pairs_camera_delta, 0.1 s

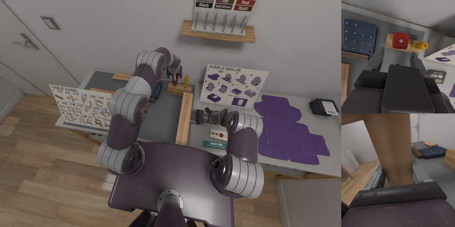R 101 12 905, -99 -15 9, 17 -87 46, 70. L 29 -262 908, 7 4 100, 99 10 -7, 74. Base. Head 10 62. Camera 927, 0 -47 -88

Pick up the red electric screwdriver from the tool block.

R: position x=-1 y=+1 z=+1 rotation rx=-0.4 ry=+0.0 rz=+0.0 grip=-10 | L: position x=+3 y=-13 z=-1 rotation rx=+2.5 ry=-1.0 rz=-0.2 | base forward=+0 left=+0 turn_left=+0.0 | head pan=+0.1 tilt=+0.0
